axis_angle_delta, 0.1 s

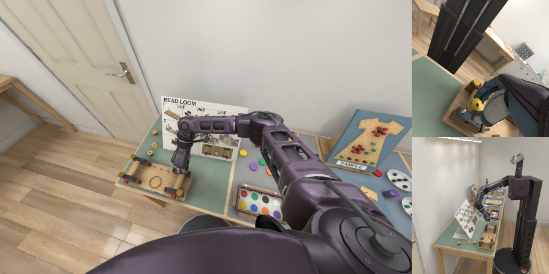R 366 45 132, -1 0 -100, -87 49 1, 19, tips 13 22 104, 21 54 105, 6 53 106, -9 36 47, -18 35 43. Base. Head -8 55. Camera 123 -11 698, 57 -8 -82, -14 -99 0

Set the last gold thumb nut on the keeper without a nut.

position: 0.0 0.0 -1.9; rotation: -0.01 0.02 1.00 2.3; gripper: 0.4; thumb: 0.1 1.2 -0.3; index: -0.1 -0.5 -0.1; middle: 0.0 -0.5 -0.2; ring: 0.0 -0.1 -0.1; little: 0.1 -0.1 0.1
base: 0.0 0.0 0.0
head: -0.2 -0.1
